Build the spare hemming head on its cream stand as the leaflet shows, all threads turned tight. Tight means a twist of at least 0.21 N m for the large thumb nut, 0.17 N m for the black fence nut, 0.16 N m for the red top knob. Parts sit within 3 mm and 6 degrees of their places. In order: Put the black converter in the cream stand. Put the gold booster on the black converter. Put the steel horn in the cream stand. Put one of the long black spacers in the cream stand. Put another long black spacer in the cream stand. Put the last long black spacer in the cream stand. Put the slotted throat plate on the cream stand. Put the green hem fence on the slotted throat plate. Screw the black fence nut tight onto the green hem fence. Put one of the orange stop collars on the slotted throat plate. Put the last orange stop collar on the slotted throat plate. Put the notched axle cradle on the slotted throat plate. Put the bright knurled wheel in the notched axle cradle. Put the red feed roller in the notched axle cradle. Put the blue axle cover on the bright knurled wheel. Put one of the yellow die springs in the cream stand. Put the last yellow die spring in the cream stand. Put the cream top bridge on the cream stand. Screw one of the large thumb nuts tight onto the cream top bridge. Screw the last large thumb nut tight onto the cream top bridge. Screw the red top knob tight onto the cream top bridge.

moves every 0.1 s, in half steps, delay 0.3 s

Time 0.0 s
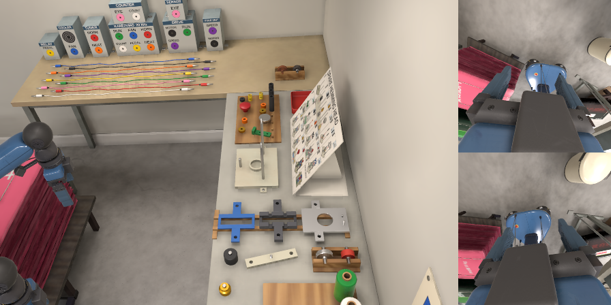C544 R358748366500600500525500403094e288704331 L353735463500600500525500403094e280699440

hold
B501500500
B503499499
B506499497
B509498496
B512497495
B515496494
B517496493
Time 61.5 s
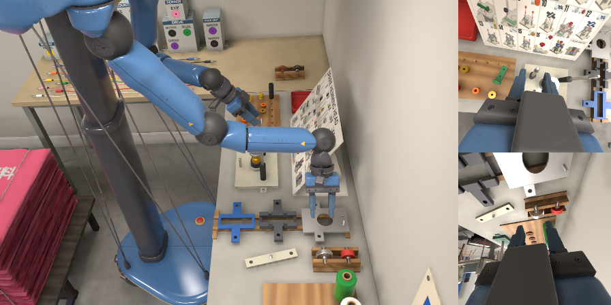C544 R545760444497588453600500494044e468690473 L503744547563578493489500401036e402701599

L522500595502514500500
L522510597502514500500
L522518599502514502500
L522524599502514502500
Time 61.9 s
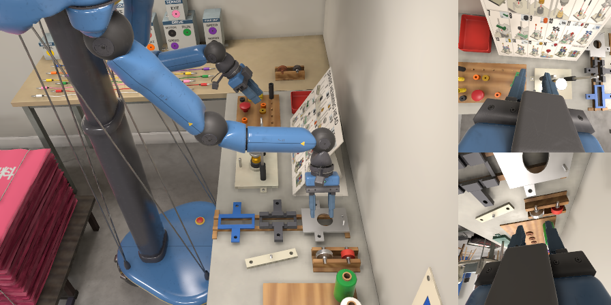C544 R544760444497588453600500494044e468690473 L507733566560579485477499403036e394700585

L522528601502514502500
L520534601502512502500
L520540599502512502500
L520544595502514502500
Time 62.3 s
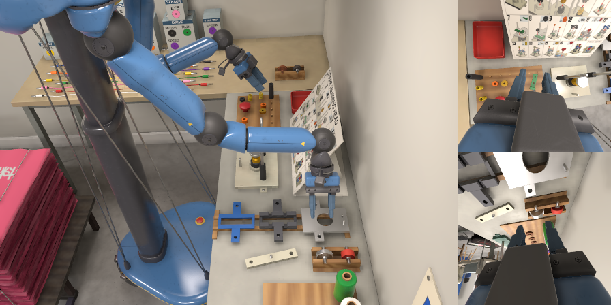C544 R544760444497588453600500494044e468691473 L511737585558579480468499405036e401702575

L520548593502514502500
L518550593502512504500
L518550591502512504500
L518550589504512502500
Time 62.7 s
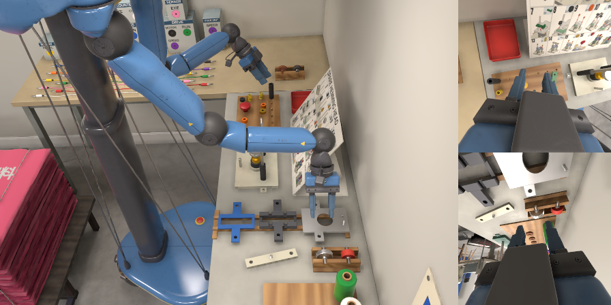C544 R544760444497588453600500494044e468691473 L516745607554580475458500409036e418705577

L518548583504512502500
L513536567502508502500
L508524546500506502500
L503512520
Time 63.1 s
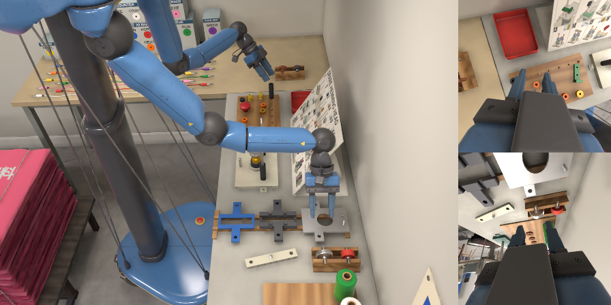C544 R544760444497588453600500494044e468691473 L520757627550581470449500414036e432705589

L500502504502500500500
hold
hold
hold
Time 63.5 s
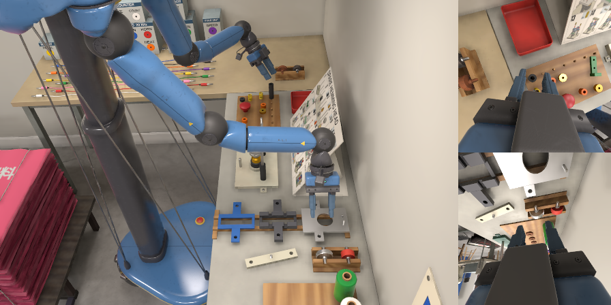C544 R545760444497588453600500494044e468691473 L522763637548582467445499417036e440703598

hold
hold
L502500500
hold
